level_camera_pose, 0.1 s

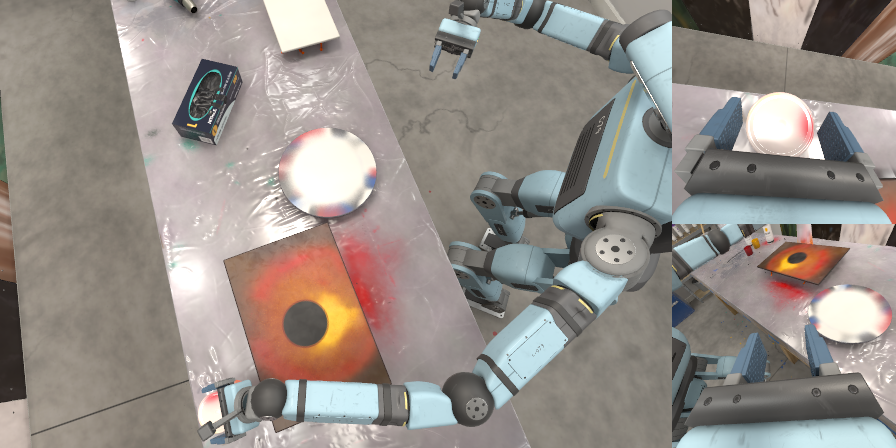R 268 808 667, -37 36 -86, -90 6 42, 49. L -265 959 -126, -77 59 -22, -28 -1 96, 94. Camera 1122, 0 95 31, 100 0 0
R567702417463536414410506542049 L434740218423559478472499596094

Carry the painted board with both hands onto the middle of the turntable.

R562706408459536416416521550049 L443736217419557483472489595094
